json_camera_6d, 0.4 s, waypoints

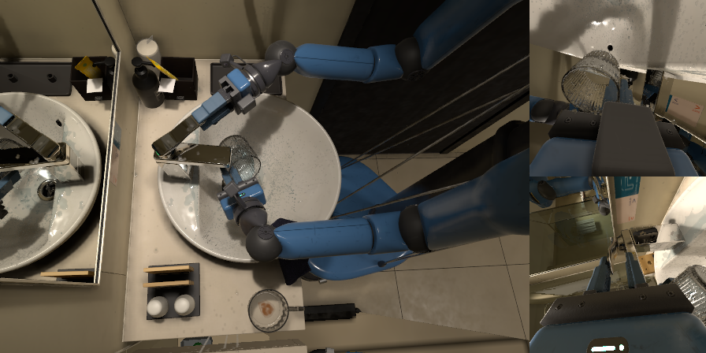R -135 -123 742, -78 62 -10, 5 22 97, 30. L -89 -15 830, -40 -66 63, -90 40 -14, 7. Camera 909, 8 -32 -95
{"right": {"position": [-0.135, -0.123, 0.742], "rotation": [-0.630, -0.751, 0.199, 0.048, 0.218, 0.975], "gripper": 0.030}, "left": {"position": [-0.089, -0.015, 0.830], "rotation": [0.162, 0.629, 0.761, -0.903, 0.405, -0.142], "gripper": 0.007}}

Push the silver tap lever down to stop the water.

{"right": {"position": [-0.134, -0.127, 0.732], "rotation": [-0.631, -0.749, 0.201, 0.060, 0.211, 0.976], "gripper": 0.028}, "left": {"position": [-0.048, -0.052, 0.800], "rotation": [-0.366, 0.580, 0.728, -0.730, 0.306, -0.611], "gripper": 0.000}}
